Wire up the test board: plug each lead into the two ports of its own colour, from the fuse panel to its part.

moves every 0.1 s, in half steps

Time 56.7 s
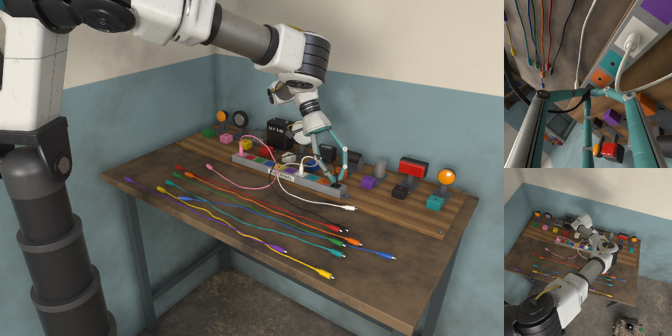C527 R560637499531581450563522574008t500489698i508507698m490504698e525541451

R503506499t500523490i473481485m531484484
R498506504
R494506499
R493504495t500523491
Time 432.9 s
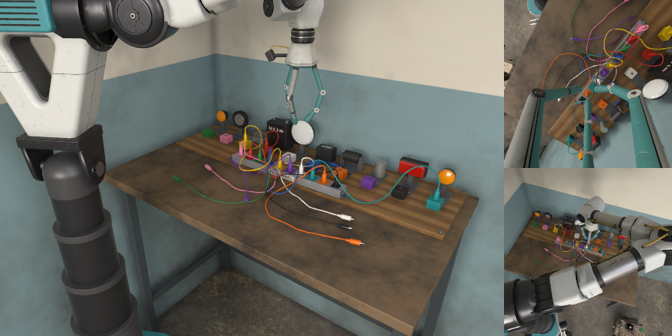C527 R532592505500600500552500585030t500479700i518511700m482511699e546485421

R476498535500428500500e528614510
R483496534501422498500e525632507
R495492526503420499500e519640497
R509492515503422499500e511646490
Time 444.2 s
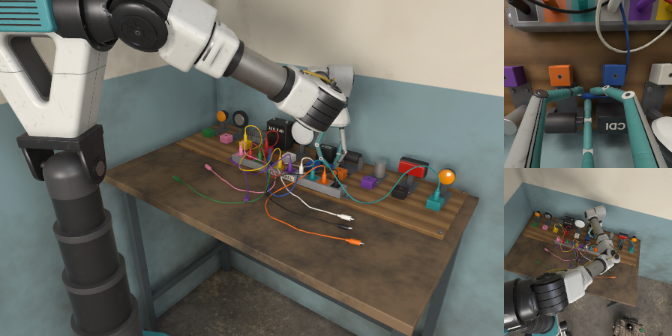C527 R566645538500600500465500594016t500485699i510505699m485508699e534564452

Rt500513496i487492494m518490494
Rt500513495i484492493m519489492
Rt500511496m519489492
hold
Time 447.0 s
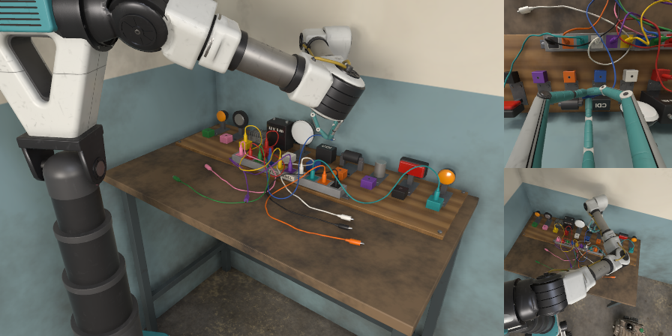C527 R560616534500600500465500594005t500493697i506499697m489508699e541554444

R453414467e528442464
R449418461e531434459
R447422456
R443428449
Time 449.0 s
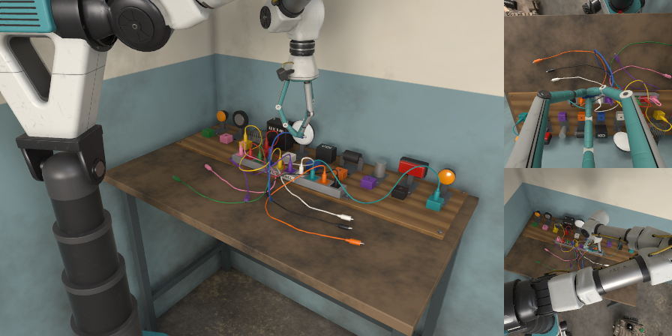C527 R530596487500600500465500594005t500493697i506499697m489508699e541476409

hold
hold
hold
Re506516492
R498498499e511536479
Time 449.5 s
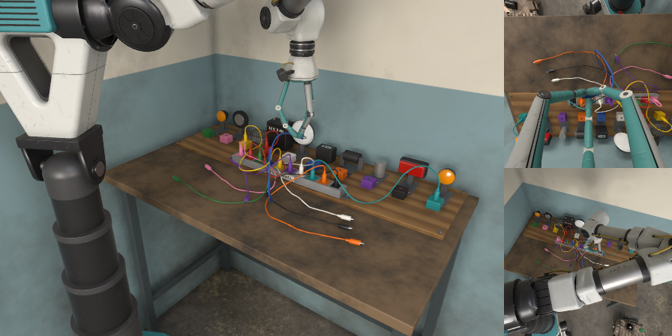C527 R530596487500600500465500594005t500493697i506499697m489508699e541476409

Re516556472
Re516564468
Re515566470
Re513564475
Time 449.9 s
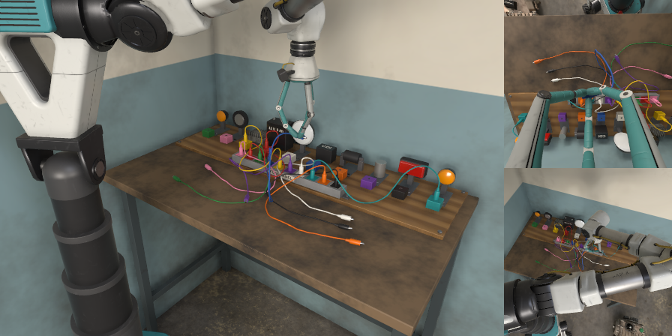C527 R531596487500600500465500594005t500493697i506499697m489508699e543485404

Re511560479
Re510556478
Re507552483
Re506550487
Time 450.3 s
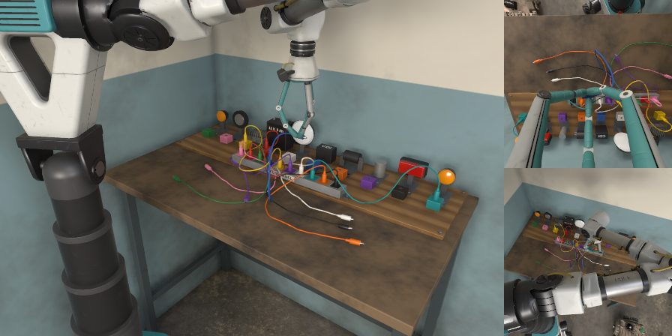C527 R531596487500600500465500594005t500493697i506499697m489508699e545495401

Re504546485
Re504544486
Re502540490
Re502540490
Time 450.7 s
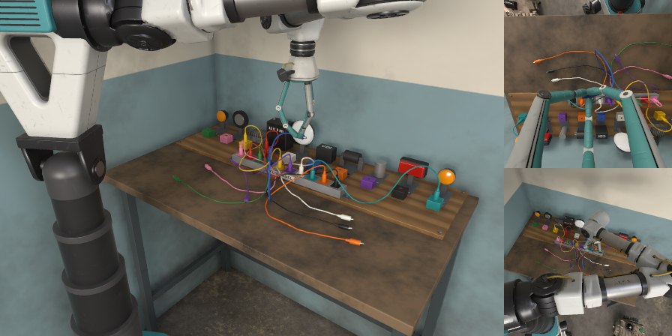C527 R530596487500600500465500594005t500493697i506499697m489508699e546502399

Re501540492
Re501542487
Re500540489
Re499536491
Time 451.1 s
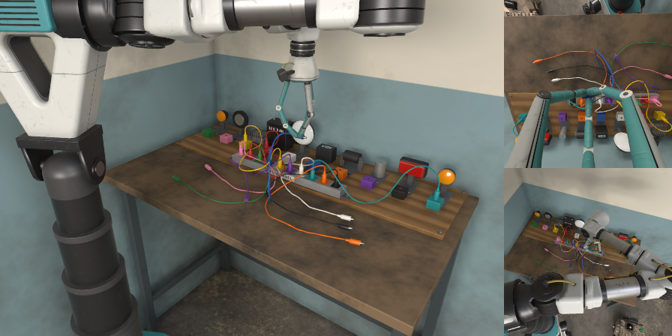C527 R530596487500600500465500594005t500493697i506499697m489508699e546508398

Re501538494
Re499536491
hold
hold
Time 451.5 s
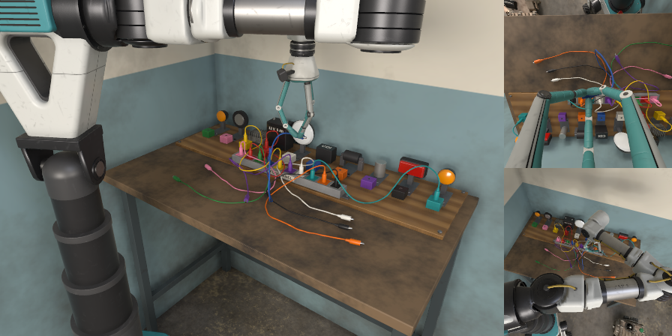C527 R530597487500600500465500594005t500493697i506499697m489508699e546514397

hold
hold
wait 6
R501500472500506500500
R507504442500512500500
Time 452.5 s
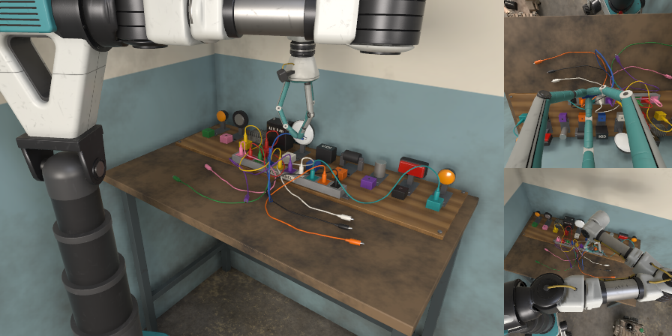C527 R531597486500600500466500594005t500493697i506499697m489508699e546514397

R515512409500520500500
R519522386500526500500e445488385
R521534376500528500500e435486378
R522546374500530500500e428486380
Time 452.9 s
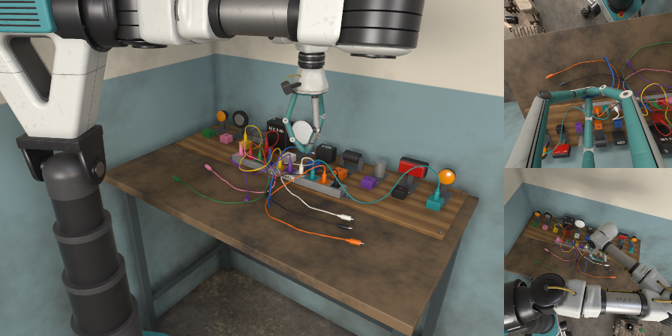C527 R534600471500600500477500597005t500493697i506499697m489508699e539512381

R521560376500530500500e428482395
R520574382498530499500e435486413
R518586392498528499500e444492432
R517598405498528499500e459496449
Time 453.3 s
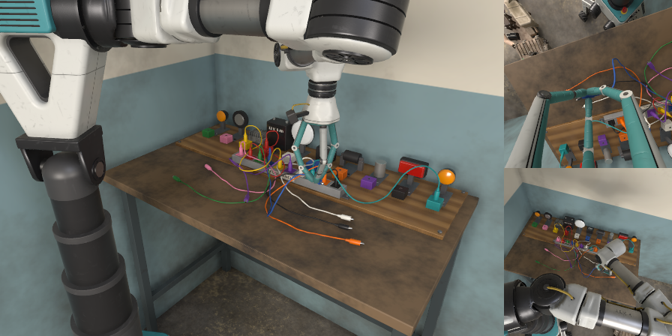C527 R538613451500600500494500600005t500493697i506499697m489508699e528510366

R513608419500528500500e472504468
R512616431501528498500e487514486
R507618449501524498500e502522501
R505614463500518500500e512534512
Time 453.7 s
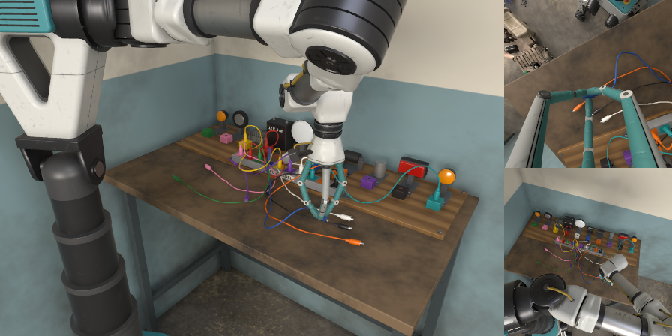C527 R540628441500600500508500600005t500493697i506499697m489508699e525511362

R501602477
R499588487500506500500
R499570493
R499554497t500506498i491498497m512491495
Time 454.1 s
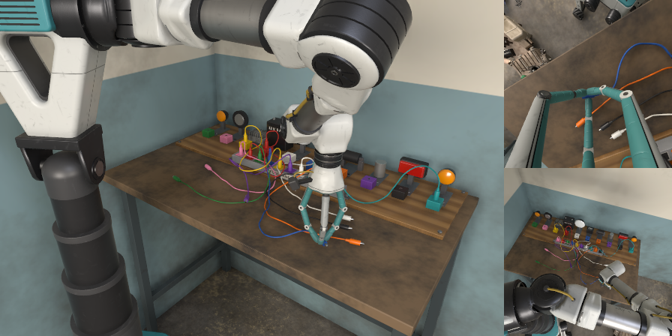C527 R540645438499600500513500599005t500492697i506499697m489508699e528516365

R498532499t500502499i497499499m504497498e519504521
R497516501t500499500i501500500m499500500
Rt500499500i501501500m499501500
Rt500498500i502501500m499501500
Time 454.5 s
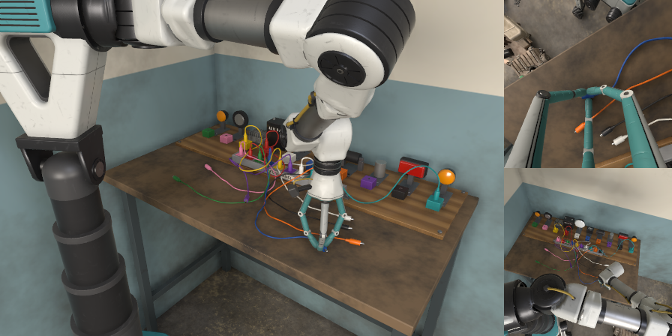C527 R540648438500600500513500599009t500491697i508500697m488509699e530516367

Rt500498500i502501500m498501500
Rt500493501i507505501m495502500
Rt500491501i509508501m494502500
Rt500492502i508508502m496501500
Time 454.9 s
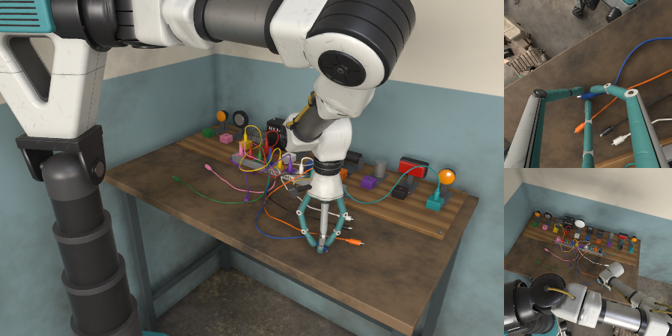C527 R540648438500600500513500599024t500482698i515506698m482511699e530516368

hold
Rt500498501i502503501
R497494501t500499500
R497486501t500501500i499501500m502499500
R496466505498498499500t500504499i496498499m504497499
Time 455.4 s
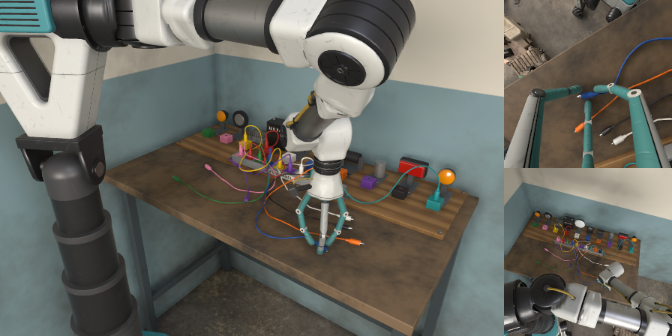C527 R540648438500600500513500599029t500479699i518510699m482511699e530516367

R495448511496494498500t500501500i499500500m501499500
R493448517490482498500t500503499i496498499m504497499
R491458520482470497500t500499501i501501501m499500501e530488541
R490472524477462499500e543496558
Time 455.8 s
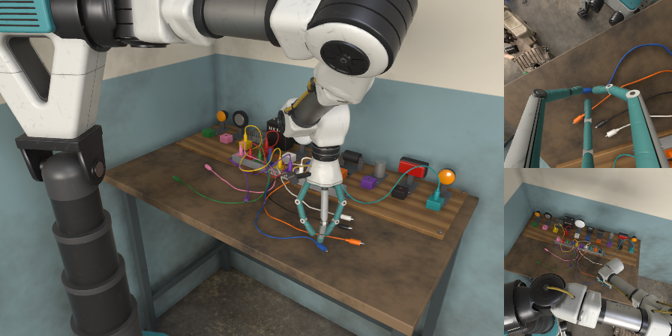C527 R540640439501600496505504600021t500482699i515509698m485508699e531513369

R489482526473458497500
R488486528473456497500m499501500
R485490530473456497500
R484492532473456497500
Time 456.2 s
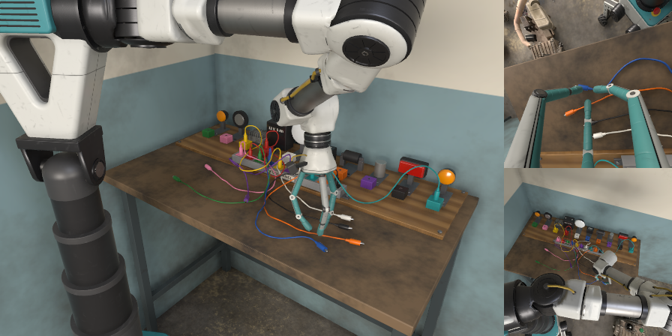C527 R539638442505598483483518597025t500481700i516510699m483510699e538513380

R484496532476458496500
R487498525482468497500
hold
hold
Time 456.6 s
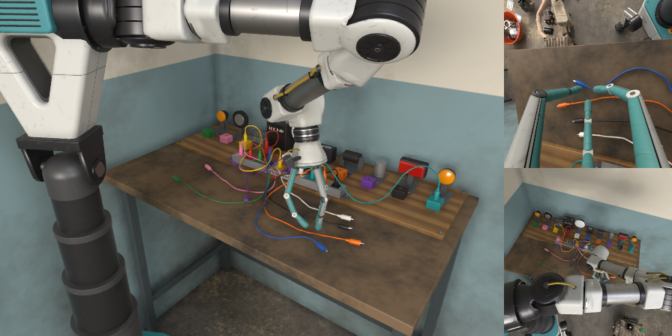C527 R537638446510596474466528590025t500481700i516510699m483510699e544514392

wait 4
R497498501
hold
hold
R503510488498490499500t500501500
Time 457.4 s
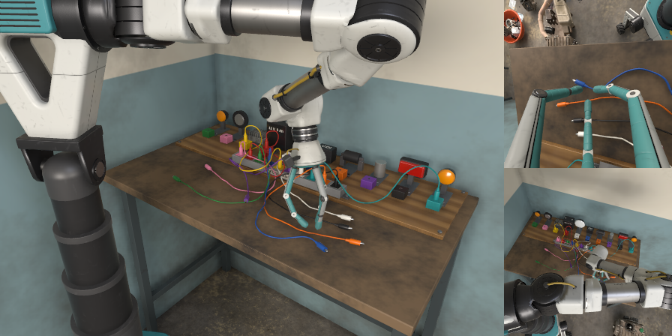C527 R537638446511596473464529589025t500481700i516510699m483510699e544515393

R508520475496480498500t500511497i487492496m513493496
R512530466494472498500t500503500i498499500m502499500e503490512
R512534466494474498500t500507498i492495498m508496498e506490516
R509532473496480498500t500497501i504502502m496502502e507492520
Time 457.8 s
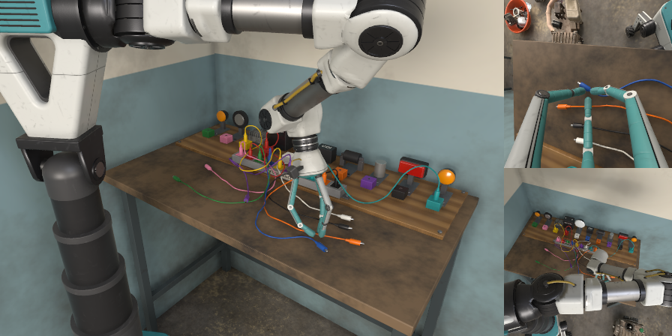C527 R539642442515595472453532583009t500489698i509505698m490506698e545513394

R506528481e506494516
R503522488e505496518
R501518494e505500518
R499516497e505500518
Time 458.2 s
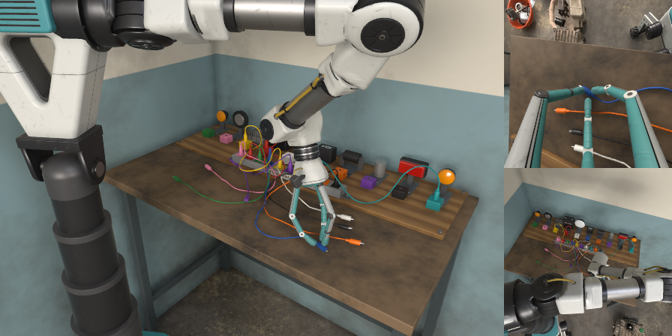C527 R540646440517595472451532581017t500485699i513507699m487508699e546513397

R498516499
R500512496
R501508492
R503508488
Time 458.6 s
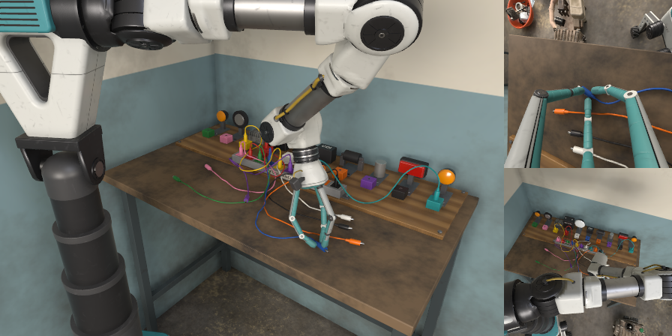C527 R540647440517594472451533581017t500485698i513507699m487508699e546513399

R506508487t500499501
R506508487t500498502
hold
Rt500498502
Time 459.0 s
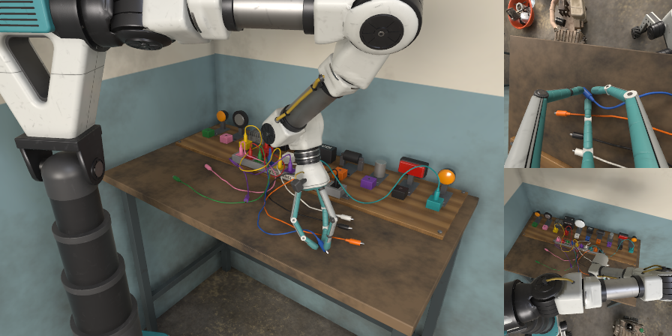C527 R541648438517594472451533581018t500484699i513507699m487508699e546512398

hold
hold
R499506497496500498500i498499500m502499500
R499506497493500497500i496498500m504498500
R500506496t500499500
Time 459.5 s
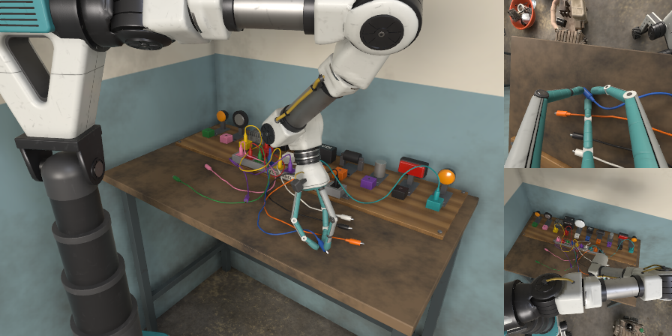C527 R541648438518594470451534580015t500484699i511506699m488507699e546513399

Rt500502499i498499499m502499499
R501506494t500508498i493496497m508495497
R501502494m507496497
R499488497t500506499i493495497m507495497
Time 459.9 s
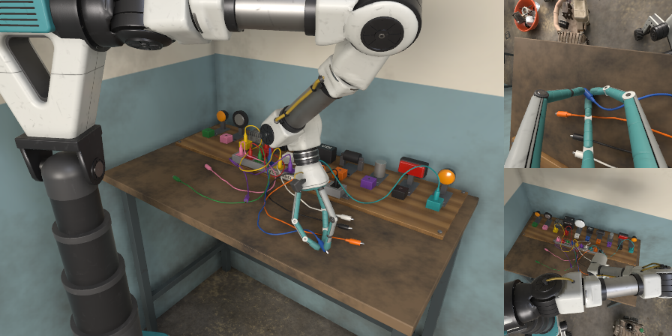C527 R542648438519593469451536579012t500486698i509506699m490507699e547513400

R496470500t500506499i492494497m508494497
R495448502t500507498i491493496m509493496
R493434506t500508498i490494496m510494496
R494444504t500509497i489494495m512494495
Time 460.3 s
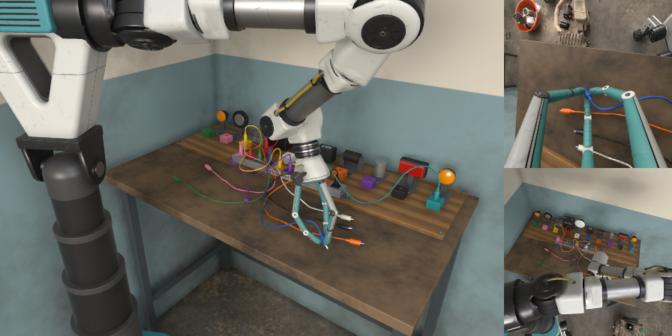C527 R542642438518593469451536580009t500487699i509505698m491505698e545511396

Rt500510497i487493495m513493495
R497484501t500511496i486492494m514492494
hold
hold
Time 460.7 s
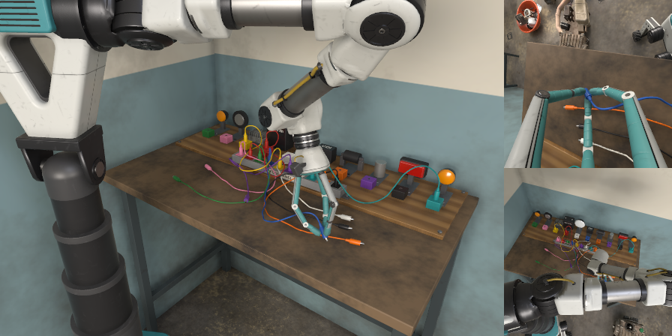C527 R541638438518593469451536579008t500488698i508505698m491505698e545510394

hold
R496470509500502500500t500514495i481489491m519489491
R493444521503504499500t500515494i480488490m520488490e489494469
R492418544510508502500t500516494i479487490m521488490
R489408567518510503500t500517493i478487489m522487489
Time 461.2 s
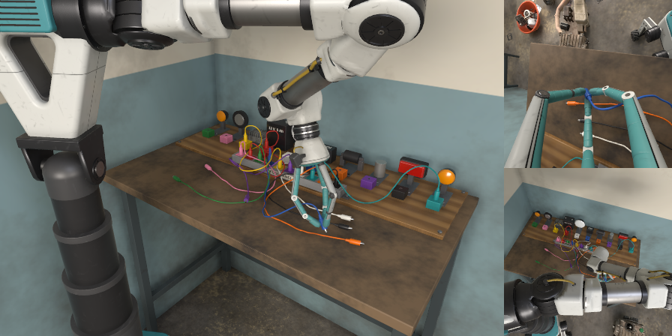C527 R541632441518594470453535581007t500488698i508505698m492505698e543509391

R488410593524512506500t500518493i477486488m523486489
R487416610524514506500t500519493i475485488m525485488
R489426622524514506500t500520492i474484486m526485487e509520519
R491434627524514506500t500521492i473484486m527484486e514528532
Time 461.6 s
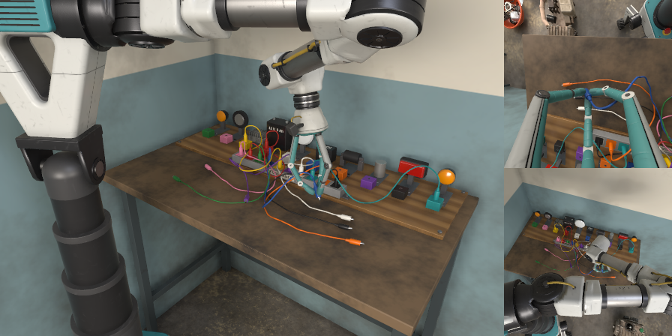C527 R539619457513597481458523588007t500489698i507505698m492505698e543509389

R494442630524514506500t500521491i472483485m528483485
R497450634524514506500t500523491
R500456637524514506500
R503462639524512506500
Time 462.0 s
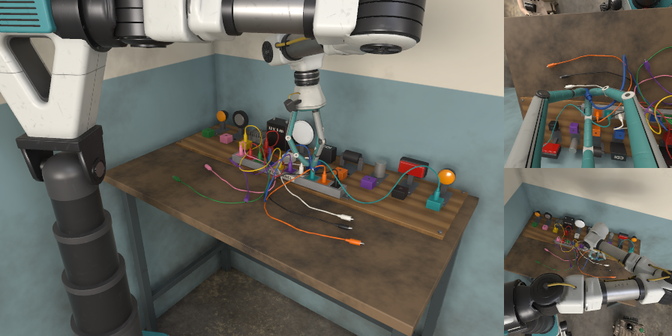C527 R538611479509599492464510593006t500489698i507505698m492505698e546513397

R508468638524514504500
R512474638526514505500
R517482638528516506500
R521490638530516506500
